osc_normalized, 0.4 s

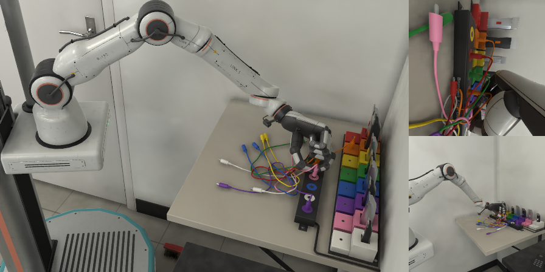R 831 -192 54, -1 -84 -54, 99 -6 8, 0, tips 22 52 155, 26 78 158, 10 64 89, -14 61 80, -31 60 72. Base. Camera 392 -1119 919, 8 79 -61, 100 -9 2

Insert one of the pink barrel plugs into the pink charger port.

[-0.009, -0.002, -0.053, -0.006, -0.064, 0.001, 1.00, 0.000, 0.000, 0.000, 0.000, 0.000, 0.000, 0.000, 0.000, 0.000, 0.000, 0.000, 0.000, 0.000, 0.000, 0.000, 0.000, 0.000, 0.000]
